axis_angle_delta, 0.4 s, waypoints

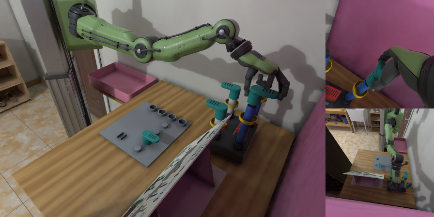R 629 -678 313, 11 -26 -96, 68 -69 26, 78, tips 15 -1 125, 24 91 126, 6 94 125, -10 43 56. Base. Camera 213 -1128 662, 17 77 -61, 98 -21 0

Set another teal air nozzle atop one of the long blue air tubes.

position: 0.1 0.0 -1.9; rotation: -0.49 0.80 -0.34 0.6; gripper: 6.3; thumb: 0.0 2.0 0.1; index: -0.2 -0.9 0.1; middle: 0.0 -1.1 -0.1; ring: 0.0 0.0 0.0
base: 0.0 0.0 0.0
